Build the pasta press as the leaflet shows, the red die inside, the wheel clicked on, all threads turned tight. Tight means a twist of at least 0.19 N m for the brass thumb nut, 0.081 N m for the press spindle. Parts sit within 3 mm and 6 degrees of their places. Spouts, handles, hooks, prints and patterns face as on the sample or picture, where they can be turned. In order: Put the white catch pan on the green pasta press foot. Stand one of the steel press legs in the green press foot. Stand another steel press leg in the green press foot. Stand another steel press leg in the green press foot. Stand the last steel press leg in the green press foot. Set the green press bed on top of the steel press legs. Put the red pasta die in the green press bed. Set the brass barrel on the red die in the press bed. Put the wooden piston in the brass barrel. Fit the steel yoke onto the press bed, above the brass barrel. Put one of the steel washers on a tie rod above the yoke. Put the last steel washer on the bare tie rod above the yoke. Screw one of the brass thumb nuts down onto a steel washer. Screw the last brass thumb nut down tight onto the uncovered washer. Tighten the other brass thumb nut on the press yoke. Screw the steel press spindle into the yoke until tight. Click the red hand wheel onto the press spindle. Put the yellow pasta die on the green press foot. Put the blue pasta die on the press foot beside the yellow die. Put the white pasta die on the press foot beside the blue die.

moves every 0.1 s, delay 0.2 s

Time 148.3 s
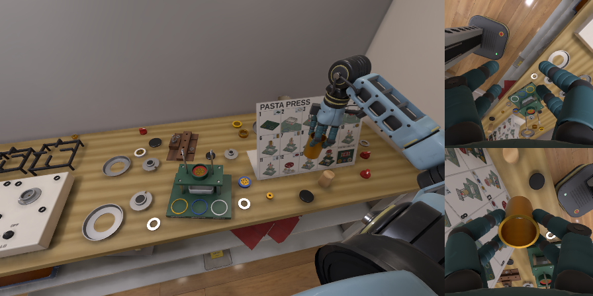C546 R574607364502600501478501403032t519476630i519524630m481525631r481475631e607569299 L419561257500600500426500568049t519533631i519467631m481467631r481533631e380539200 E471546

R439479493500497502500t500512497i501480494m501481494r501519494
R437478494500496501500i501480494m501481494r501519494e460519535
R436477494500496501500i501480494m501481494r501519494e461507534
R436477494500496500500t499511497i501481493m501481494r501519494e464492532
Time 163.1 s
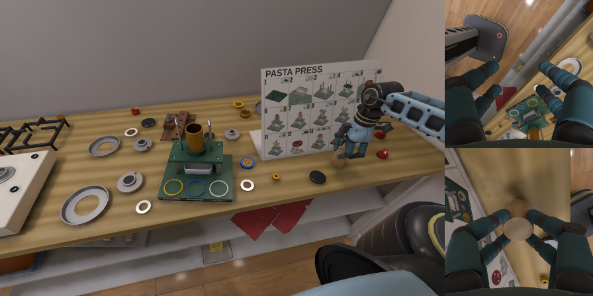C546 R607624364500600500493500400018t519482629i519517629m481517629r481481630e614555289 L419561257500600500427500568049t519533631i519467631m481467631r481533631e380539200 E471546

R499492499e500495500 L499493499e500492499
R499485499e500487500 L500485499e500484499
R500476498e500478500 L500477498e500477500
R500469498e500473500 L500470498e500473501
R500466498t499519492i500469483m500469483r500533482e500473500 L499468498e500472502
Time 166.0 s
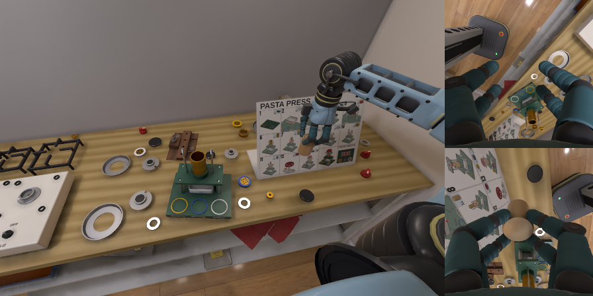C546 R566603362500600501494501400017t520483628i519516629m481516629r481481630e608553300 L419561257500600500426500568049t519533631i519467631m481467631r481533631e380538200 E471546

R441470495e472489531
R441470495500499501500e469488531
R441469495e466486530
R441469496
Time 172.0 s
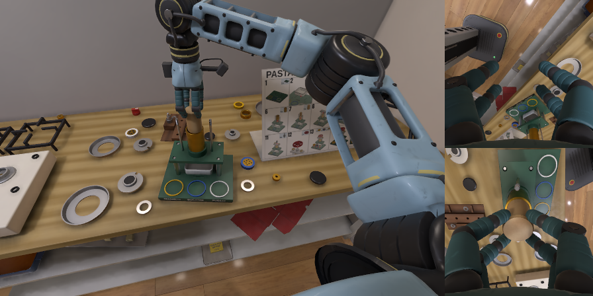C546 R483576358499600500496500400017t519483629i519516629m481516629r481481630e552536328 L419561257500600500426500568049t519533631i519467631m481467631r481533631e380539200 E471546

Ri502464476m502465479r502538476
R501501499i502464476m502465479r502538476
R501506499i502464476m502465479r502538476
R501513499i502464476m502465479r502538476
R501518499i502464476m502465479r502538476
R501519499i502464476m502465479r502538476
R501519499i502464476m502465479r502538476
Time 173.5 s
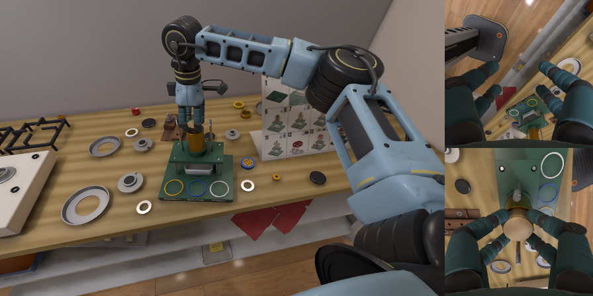C546 R483588358499600500496500400022t520480629i519518630m481519630r481479630e554541329 L419561257500600500426500568049t519533631i519467631m481467631r481533631e380539200 E471546

Rt499492502i500509501m500509501r500494501
Rt499496502i500506502m500506501r500496501
Ri500503501
hold
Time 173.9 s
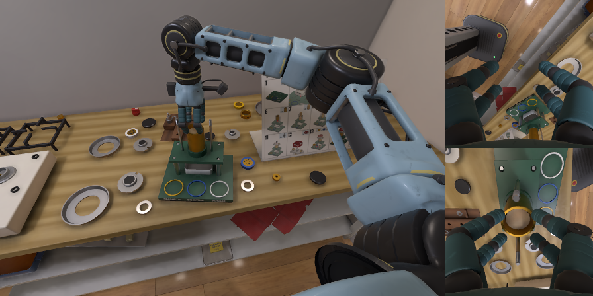C546 R483588358499600500496500400037t519473631i519526630m481527631r481473631e554541329 L419561257500600500426500568049t519533631i519467631m481467631r481533631e380539200 E471546

hold
R501488499
R501476499t500494500i500505500m500505500r500494500
R501462499t500487500i500512500m500512500r500488500
R501458499500501500500
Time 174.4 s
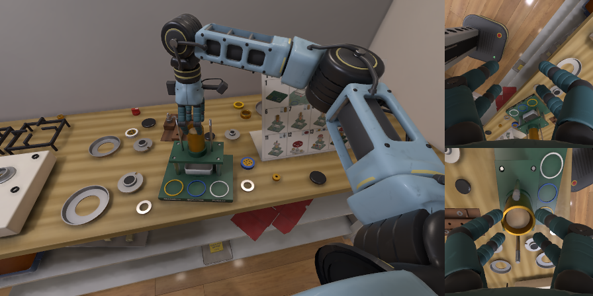C546 R483584358499600500496500400041t518471631i519529631m481529631r481471631e553540329 L419561257500600500426500568049t519533631i519467631m481467631r481533631e380539200 E471546

R501468499
hold
Rr500498500
hold
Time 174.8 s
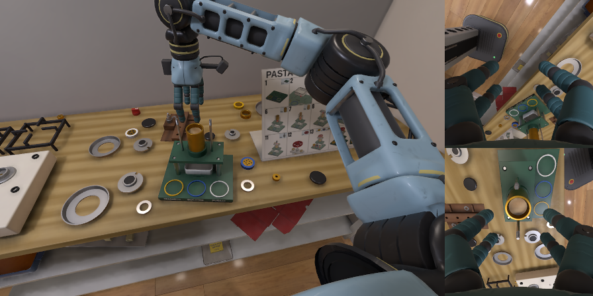C546 R483573358499600500495500400063t518460631i519539631m481539631r481461631e552536328 L419561257500600500426500568049t519533631i519467631m481467631r481533631e380539200 E471546

hold
hold
B499496503
B496488508
B493479514
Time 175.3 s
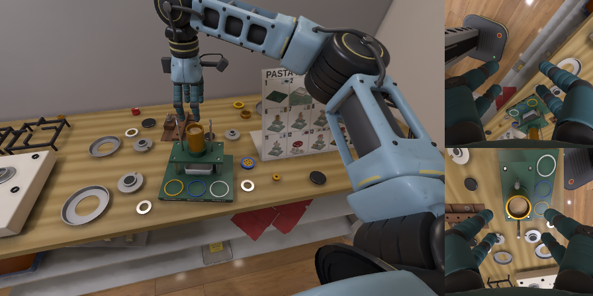C546 R483573358499600500495500400063t518460631i519540631m481540631r481460631e552536328 L419561257500600500427500568049t519533631i519467631m481467631r481533631e381539200 E471546

B490471520
B488463526
B486455531
B484449535
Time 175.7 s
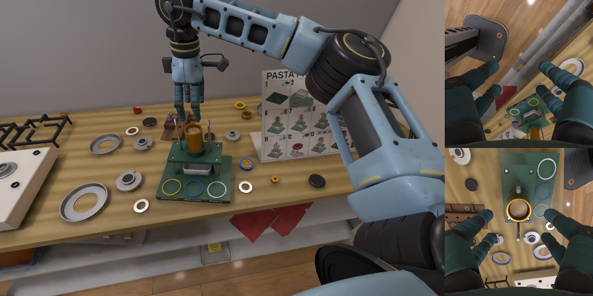C546 R483573358499600500495500400063t518460631i519540631m481540631r481460631e554536329 L419561257500600500427500568049t519533631i519467631m481467631r481533631e384539199 E471546

B482443539
B481439542
B481435544
B480433546
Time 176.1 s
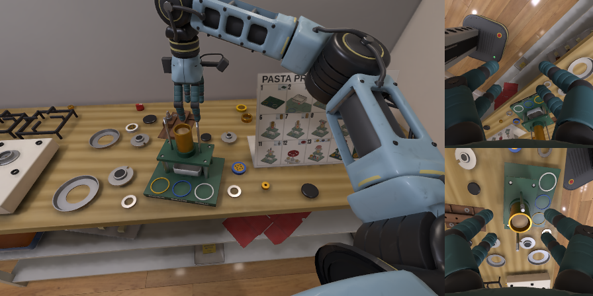C546 R483573358499600500495500400063t518460631i519540631m481540631r481460631e554536330 L419561257500600500427500568049t519533631i519467631m481467631r481533631e385539199 E471546

R501500500 B479431548
B479431548
B480431547
B481434545
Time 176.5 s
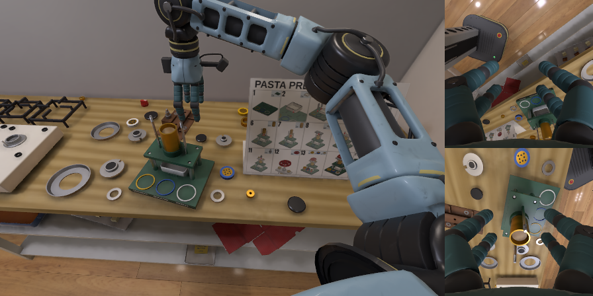C546 R483573358499600500495500400063t518460631i519540631m481540631r481460631e553536330 L419561257500600500427500568049t519533631i519467631m481467631r481533631e385539198 E471546

L501500500 B481437543
B482441540
B483446537
B485453533
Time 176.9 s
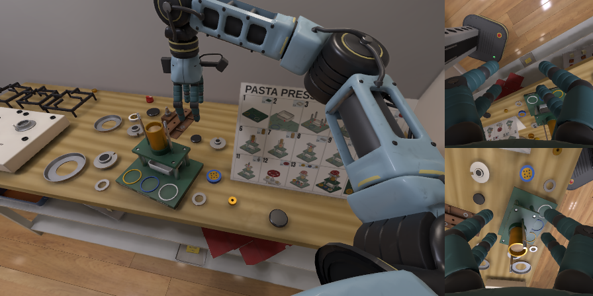C546 R482573358499600500495500400063t518460631i519540631m481540631r481460631e553536329 L419561257500600500426500568049t519533631i519467631m481467631r481533631e383539198 E471546

B487460528
B490467523
B492475517
B495484511
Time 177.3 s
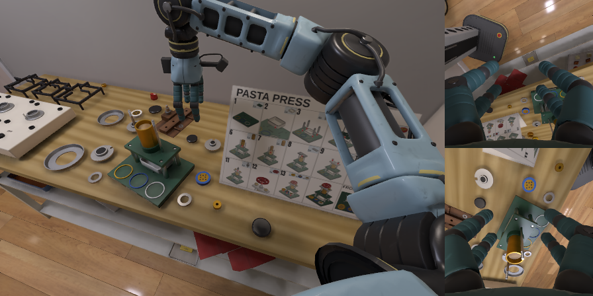C546 R482573358499600500495500400063t518460631i519540631m481540631r481460631e551536329 L419561257500600500426500568049t519533631i519467631m481467631r481533631e381539199 E471546

B497493505
hold
B500499501
B500498502
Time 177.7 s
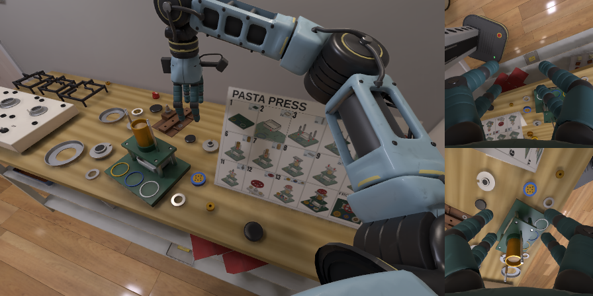C546 R482573358499600500495500400063t518460631i519540631m481540631r481460631e551536328 L418561257500600500426500568049t519533631i519467631m481467631r481533631e379539199 E471546

B499497502
B498496502
B498495503
B498494504
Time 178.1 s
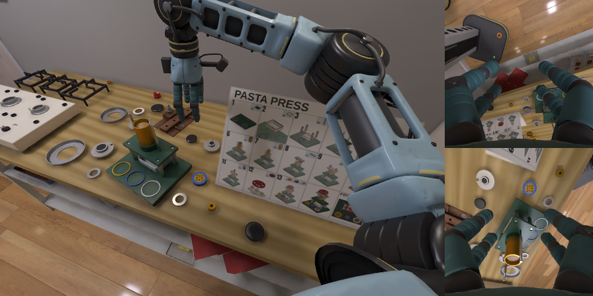C546 R483573358499600500495500400063t518460631i519540631m481540631r481460631e552536328 L419561257500600500426500568049t519533631i519467631m481467631r481533631e381539199 E471546

B498494505
B498493505
B497492505
B497491505
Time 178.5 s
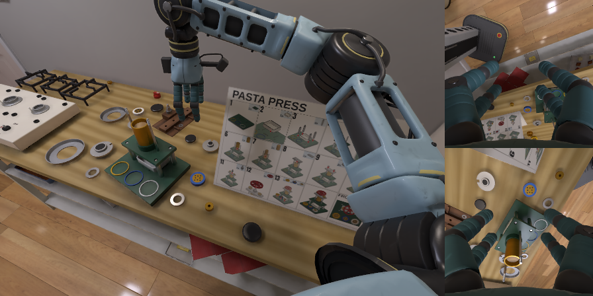C546 R483573358499600500495500400063t518460631i519540631m481540631r481460631e552536328 L419561257500600500426500568049t519533631i519467631m481467631r481533631e381539200 E471546

B497491506
B497491507
B497491507
B497490507
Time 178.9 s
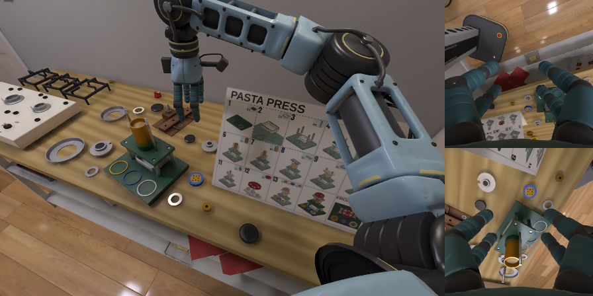C546 R483573358499600500495500400063t518460631i519540631m481540631r481460631e552536328 L419561257500600500426500568049t519533631i519467631m481467631r481533631e381539199 E471546

B496490507
B496489507
B496489507
B497489507
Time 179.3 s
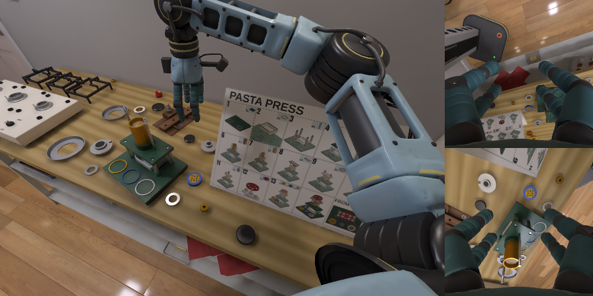C546 R483573358499600500495500400063t518460631i519540631m481540631r481460631e552536328 L419561257500600500427500568049t519533631i519467631m481467631r481533631e381539199 E471546

B497490508
B497490508
B496490507
B496490506
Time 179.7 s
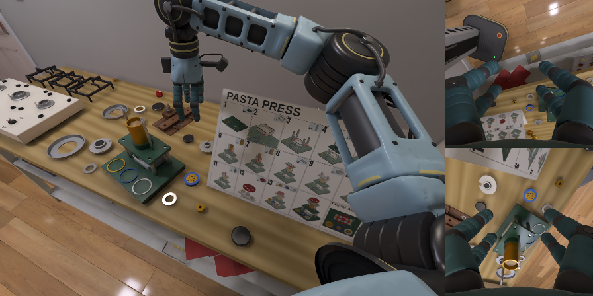C546 R483573358499600500495500400063t518460631i519540631m481540631r481460631e552536328 L419561257500600500426500568049t519533631i519467631m481467631r481533631e381539199 E471546

B497491506
B497491506
B497492506
B497492506
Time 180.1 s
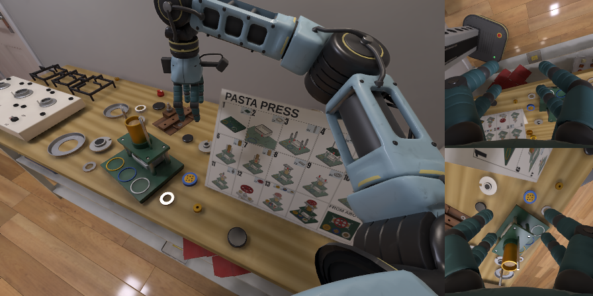C546 R483573358499600500495500400063t518460631i519540631m481540631r481460631e552536328 L419561257500600500426500568049t519533631i519467631m481467631r481533631e381539200 E471546

B498493505
B498493504
B498494504
B498495504
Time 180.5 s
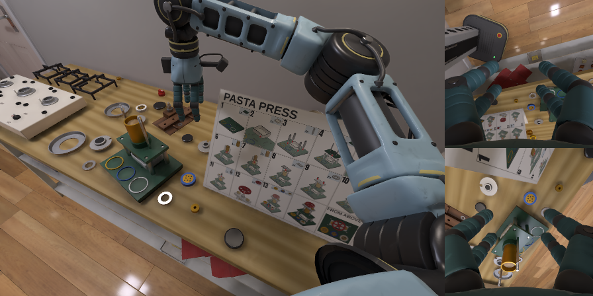C546 R483573358499600500495500400063t518460631i519540631m481540631r481460631e552536328 L419561257500600500427500568049t519533631i519467631m481467631r481533631e381539200 E471546

B499496503
B499497502
hold
hold
